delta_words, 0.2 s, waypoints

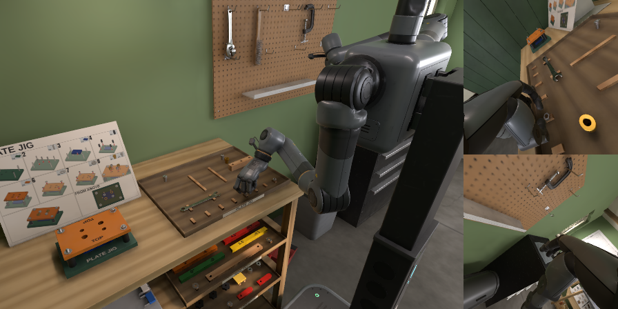R 485 327 1393, 30 93 21, 27 -29 92, 96, tips 17 -13 122, 29 106 123, 6 107 125, -18 107 121. L 66 654 883, 0 100 -1, 70 0 71, 7, tips 18 -30 108, 25 -63 109, 6 -44 75, -13 -40 67. Base. Camera 687, 1 49 87, 100 -1 0

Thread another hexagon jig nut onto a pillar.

R right 0t500500500i500500500m500500500r500500500 L left 1 down 4 away 2 tipaway 0 open 1t500500500i500500501m500500499r500500500 B500500500
